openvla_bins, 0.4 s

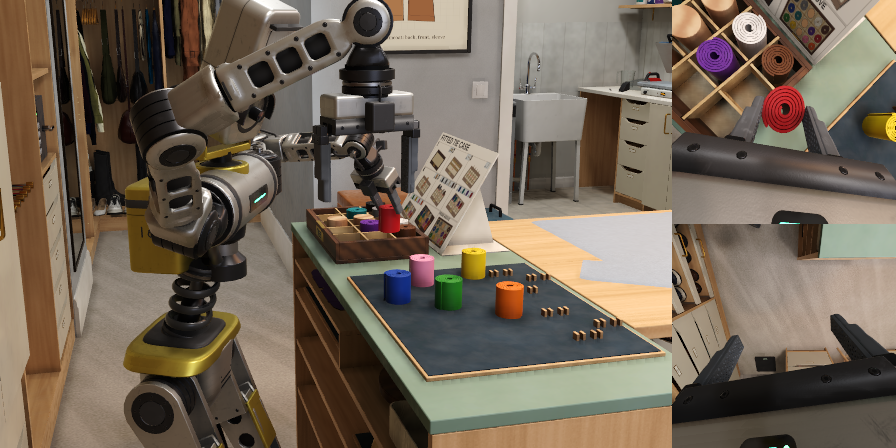R 40 -47 1049, 1 97 25, 90 -11 41, 110. L 132 -43 2024, 38 70 60, 75 15 -65, 49. Base. Camera 602, -1 -97 -24

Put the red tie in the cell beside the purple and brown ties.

128 128 128 128 128 128 255 106 120 168 127 106 122 110 128 128 128
